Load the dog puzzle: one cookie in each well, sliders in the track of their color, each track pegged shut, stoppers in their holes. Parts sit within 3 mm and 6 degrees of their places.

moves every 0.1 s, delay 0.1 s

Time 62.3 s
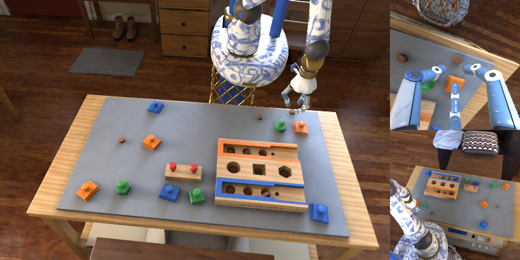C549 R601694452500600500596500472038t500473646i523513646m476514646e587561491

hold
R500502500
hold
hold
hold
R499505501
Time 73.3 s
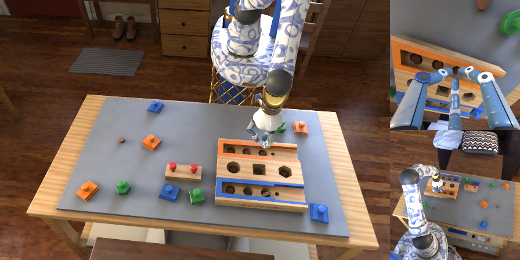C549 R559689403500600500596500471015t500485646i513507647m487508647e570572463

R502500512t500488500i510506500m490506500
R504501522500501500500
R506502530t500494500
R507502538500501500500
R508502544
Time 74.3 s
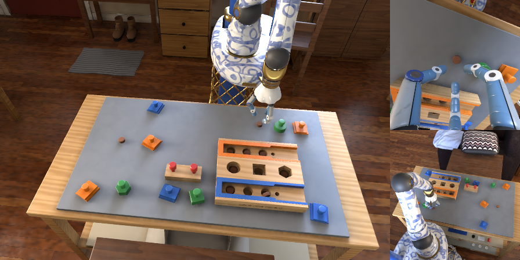C549 R565691437500600499595500469038t500473646i523513647m477514647e570560480

R505513526501501500500
R502512515
R500509506
R500505502
R500502500
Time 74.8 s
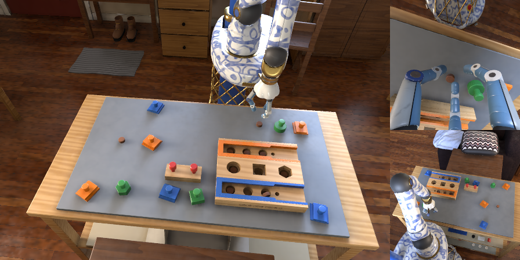C549 R566697447500600500595500468038t500473646i523513647m477514647e571560481

hold
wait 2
R499497497500501500500
R499494492
R498491486500501500500
R497490481500502500500
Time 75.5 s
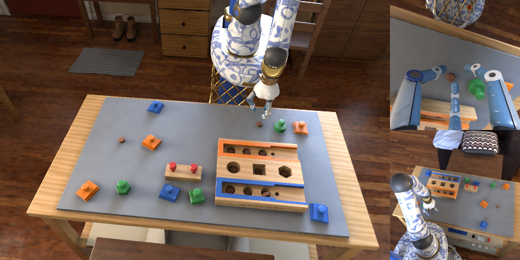C549 R566696446500600500594500467038t500473646i523513647m477514647e571560480

R496497482500502500500
R497506485500502500500
R498509491
R499507496499501500500
R500504500
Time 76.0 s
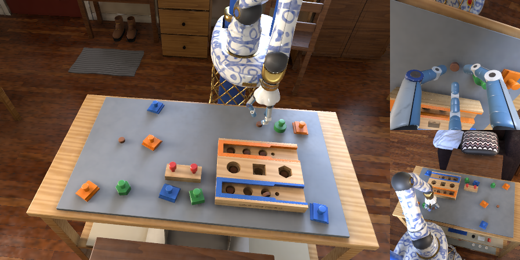C549 R565696438500600501593500464038t500473646i523513647m477514647e571562477

hold
hold
hold
hold
R500505500
R500511500t500502500i498499500m501499500
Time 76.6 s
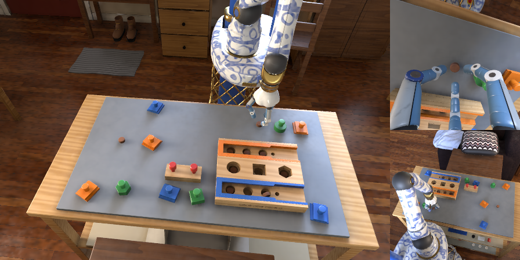C549 R565697438500600500593500464038t500473646i523513647m477514647e571562476

R500515499t500503499i495497498m504497498
R500516500t500502500i498499500m502499500
R500513500t500506500i495497500m506497500
R499508500500500500500t500509501i497499501m507496501
R500504500t500504500i496498500m504498500
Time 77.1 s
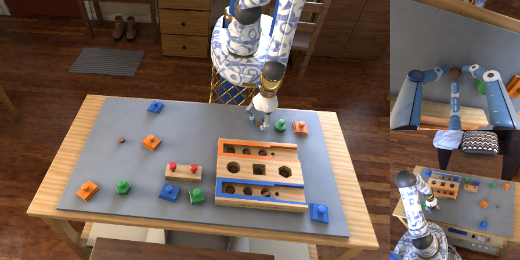C549 R565704438500600500593500464031t500477646i520511646m480512646e571567470

R500501500t500505500i496498500m504497500
Rt500501500i498499500m501499500
Rt500504499i496498498m505497498
Rt500507497i492495496m509495496
Rt500509496i489494494m511494494
